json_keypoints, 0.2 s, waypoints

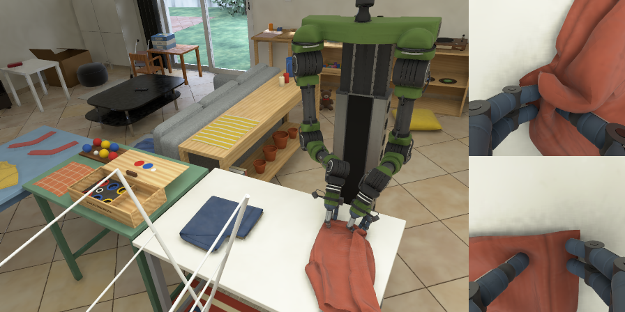R 475 57 800, 0 1 -100, -100 -7 0, 38, tips 0 -27 145, 12 27 147, -12 28 147. L 478 173 799, 0 0 -100, 85 -53 0, 14, tips 0 16 143, 12 -14 144, -12 -16 145. Base. Camera 1602 404 1852, -69 -50 -52, -54 84 -9
{"right": {"points": [474.5, 56.5, 919.5, 503.6, 59.4, 799.6, 446.0, 55.3, 799.5], "thumb": [0.0, -27.3, 145.2], "index": [11.5, 27.5, 146.7], "middle": [-11.5, 27.7, 146.8]}, "left": {"points": [478.2, 172.9, 918.7, 492.8, 164.3, 798.7, 464.0, 182.4, 798.7], "thumb": [0.0, 16.2, 143.5], "index": [11.5, -13.8, 143.9], "middle": [-11.5, -16.1, 144.6]}, "base": [0.0, 0.0, 0.000]}

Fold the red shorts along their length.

{"right": {"points": [475.5, 55.7, 914.6, 494.2, 57.3, 794.5, 455.3, 54.5, 794.7], "thumb": [0.0, -14.1, 141.1], "index": [11.5, 16.4, 143.7], "middle": [-11.5, 16.6, 143.8]}, "left": {"points": [478.6, 174.0, 915.9, 496.7, 163.1, 795.9, 460.5, 185.7, 796.0], "thumb": [0.0, 20.6, 145.0], "index": [11.5, -20.3, 146.4], "middle": [-11.5, -21.2, 146.1]}, "base": [0.1, -0.2, 0.000]}
